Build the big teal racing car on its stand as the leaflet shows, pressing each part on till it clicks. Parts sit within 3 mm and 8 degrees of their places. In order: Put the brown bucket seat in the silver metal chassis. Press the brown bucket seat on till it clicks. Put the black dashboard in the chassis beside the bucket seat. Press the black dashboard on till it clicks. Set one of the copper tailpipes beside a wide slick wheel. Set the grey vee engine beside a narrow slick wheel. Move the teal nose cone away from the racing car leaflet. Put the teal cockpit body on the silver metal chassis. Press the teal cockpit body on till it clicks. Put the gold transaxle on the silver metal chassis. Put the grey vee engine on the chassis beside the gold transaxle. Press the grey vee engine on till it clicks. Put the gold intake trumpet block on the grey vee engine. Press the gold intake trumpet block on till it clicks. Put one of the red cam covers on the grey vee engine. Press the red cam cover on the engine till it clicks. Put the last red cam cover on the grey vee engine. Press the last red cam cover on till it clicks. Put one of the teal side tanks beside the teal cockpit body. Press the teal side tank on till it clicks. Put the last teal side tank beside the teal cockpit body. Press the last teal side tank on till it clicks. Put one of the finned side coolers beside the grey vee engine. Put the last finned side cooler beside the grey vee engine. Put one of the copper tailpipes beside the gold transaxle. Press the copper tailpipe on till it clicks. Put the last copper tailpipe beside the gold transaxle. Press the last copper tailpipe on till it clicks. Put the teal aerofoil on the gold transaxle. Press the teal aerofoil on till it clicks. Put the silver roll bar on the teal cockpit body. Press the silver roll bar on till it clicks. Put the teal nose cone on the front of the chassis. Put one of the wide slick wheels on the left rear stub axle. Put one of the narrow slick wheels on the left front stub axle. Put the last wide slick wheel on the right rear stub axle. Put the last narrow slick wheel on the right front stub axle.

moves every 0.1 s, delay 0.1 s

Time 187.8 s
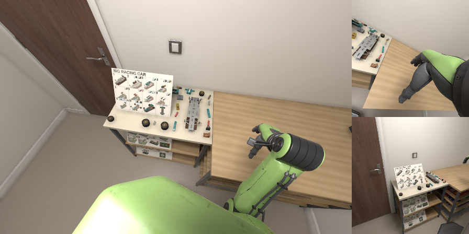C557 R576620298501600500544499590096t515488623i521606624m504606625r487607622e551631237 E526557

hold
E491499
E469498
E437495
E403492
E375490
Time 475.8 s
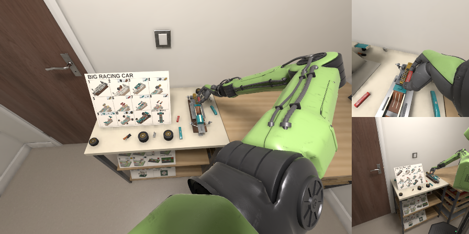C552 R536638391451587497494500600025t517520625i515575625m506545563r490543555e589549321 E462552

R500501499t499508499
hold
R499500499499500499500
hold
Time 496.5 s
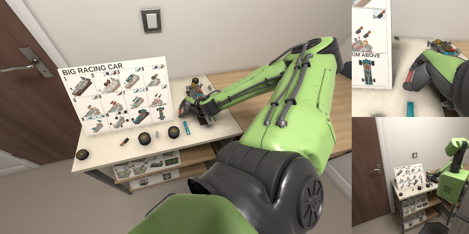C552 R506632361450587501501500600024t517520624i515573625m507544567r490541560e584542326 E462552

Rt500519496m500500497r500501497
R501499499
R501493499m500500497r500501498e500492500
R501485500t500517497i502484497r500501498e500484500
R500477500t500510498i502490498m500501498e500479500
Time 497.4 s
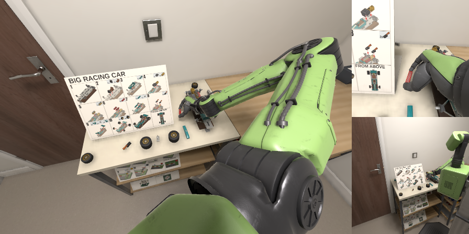C552 R505631360450587502502499600025t516519624i516574625m507545563r490543556e584541325 E462552

R502474500e500477500
R502474499e500477500
R502474500e500477500
R502475500e501477500
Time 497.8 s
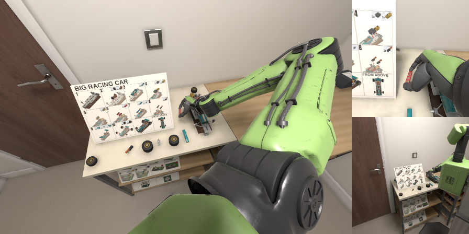C552 R505631360450587502502499600025t516519624i516574625m507545563r490543556e584541325 E462552

R502476500e500478500
R502480499e500478500
R501486499e500484500
hold
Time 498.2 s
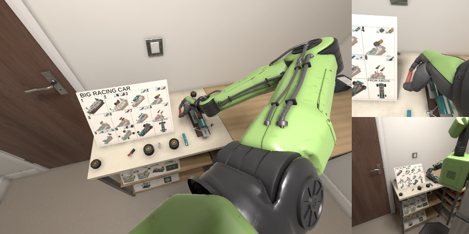C552 R506632360450587501501500600025t516519624i516574625m507545563r490543556e584542325 E462552

R500500500
hold
Rt502509499i500492499
hold
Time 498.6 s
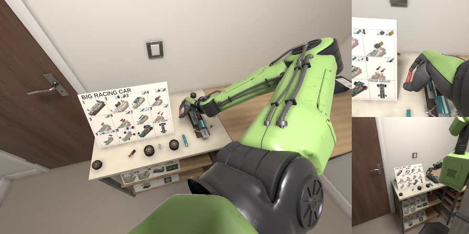C552 R506632360450587501501500600025t516519624i516574625m507545563r490543556e584543325 E462552

R500500502
R504503511500498500500
R509506522500495500500
R515508532499492500500
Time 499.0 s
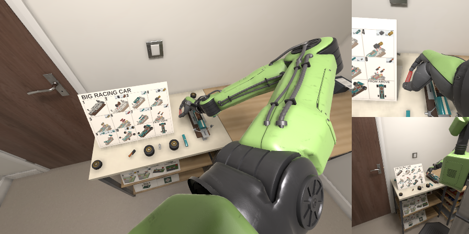C552 R507633363450587499499500600025t517520625i515574626m507545563r490543556e585543325 E462552

R521507537499491500500
R526504537500491500500t500508498i501490498
R528501534500491500500t499510498i501488498
R526498527500492500500t500513497i502486497
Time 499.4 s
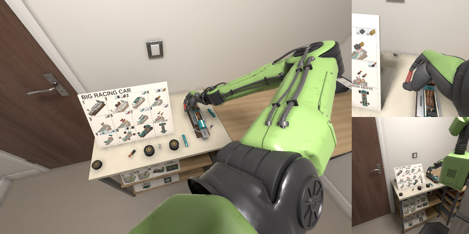C552 R516636378451587492487501599025t517520624i515574625m507545563r490543556e586545324 E462552

R523497521500494500500t500515497i502485497
R518497514500496500500t501517496i502483496
R513497509500497500500t501518496
R506498504t500511498i501489498
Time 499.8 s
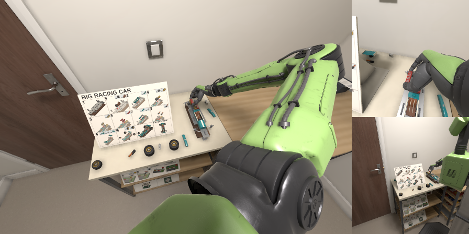C552 R525635385451586488478502598024t517520624i515573625m507545563r490543556e587545323 E462552

Rt500507499i501492499
hold
Rt500508499
R499499500
R498498500500500501500
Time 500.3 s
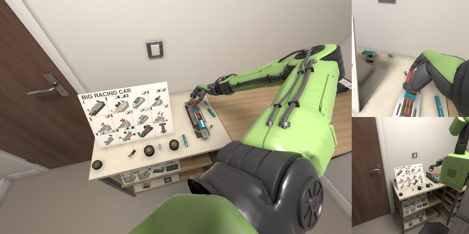C552 R526634386451586487477502597025t517519624i515574625m507545563r490543556e587545323 E462552

R497498500
R498499500500500501500
hold
hold
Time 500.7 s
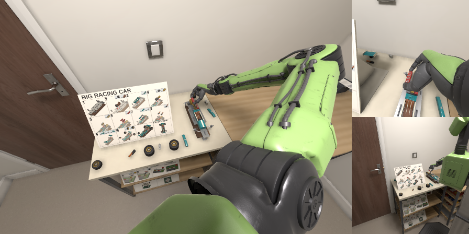C552 R525634386450586487477501597025t517519624i515574625m507545563r490543556e587545323 E462552

R500499500
R500500500
R500506500e501507499
R500515499e501516499
R500523500e501522499
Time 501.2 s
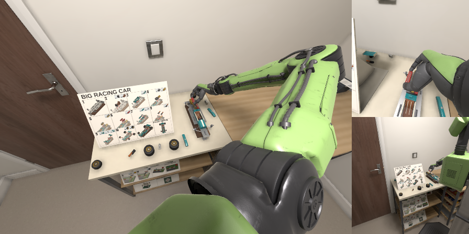C552 R526634386450586487477501597025t517519624i515574625m507545563r490543556e587546323 E462552

R500525501e500523500
R499523501e500523500
R499515501e500517500
R499506500
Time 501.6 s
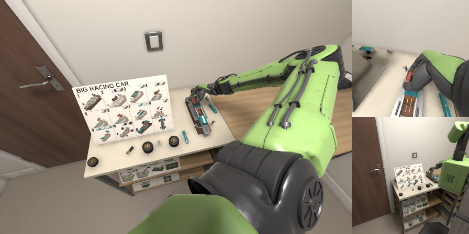C552 R525634386450586487477501597025t517519624i515574625m507545563r490543556e587545323 E462552

hold
hold
hold
hold
R501501500
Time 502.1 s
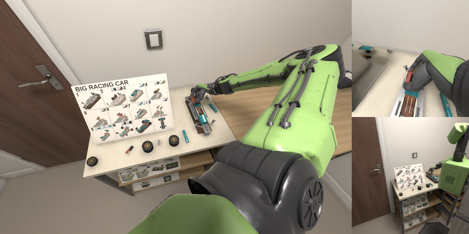C552 R525634386450586487477501597025t517519624i515574625m507545563r490543556e587545323 E462552

R502501500
hold
hold
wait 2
R500502500
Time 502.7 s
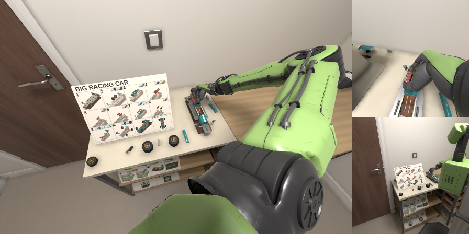C552 R526634386450586487477501597025t517519624i515574625m507545563r490543556e587546323 E462552

R500503500
hold
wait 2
Rt500505499i501494499
Rt500501500i500499500
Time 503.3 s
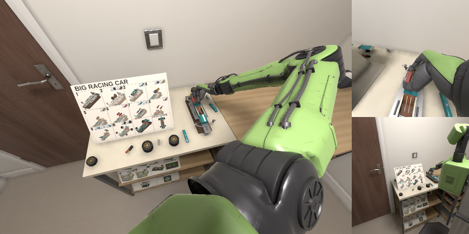C552 R526634386450586487477501597026t517519624i515574625m507545563r490543556e587546323 E462552

Rt500499500i500501500
Rt500498500i500503500
Rt500496500i500503500
Ri500503500
hold
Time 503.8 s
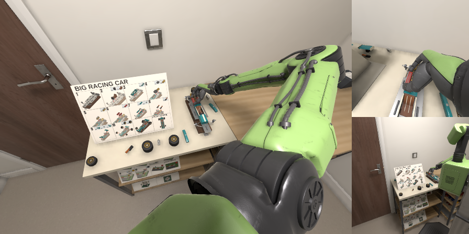C552 R526634386450586487477501597031t517515624i515578626m507545563r490543556e587546323 E462552

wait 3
R500499500
R500496500e501498499
R500493500m500499502r500499502e501495499
R500494499t499500500m500499506r500499505
Rr500497506
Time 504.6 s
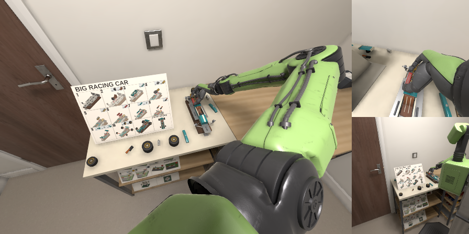C552 R526634386450586487477501597032t517515624i515579625m507544564r490542557e587546323 E462552

Rm500500506r500498506
Rt499500500m500500506r500499505
Rr500500504
hold
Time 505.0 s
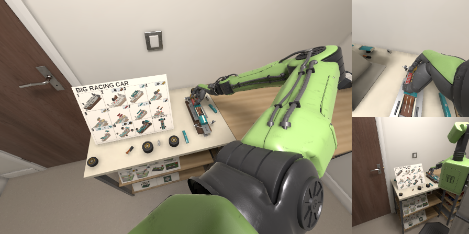C552 R526634386450586487477501597032t515515624i515579625m507544572r490540564e587546323 E462552

Rt500509500i500492500
Rt500512500i500488500
Rt500512500i500488500
Rt500510500i500489500
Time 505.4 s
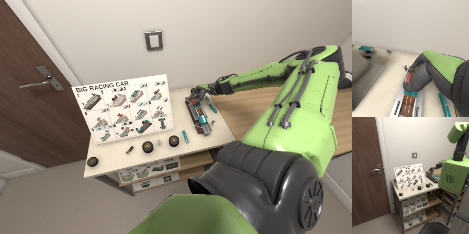C552 R526634386450586487477501597019t515523624i515570626m507544574r490540566e587546323 E462552

Rt500503500i500494500
Rt500503500i500496500m499500501
Rt500500499i501498500
Rt500506499i501493498m500500499r500500499
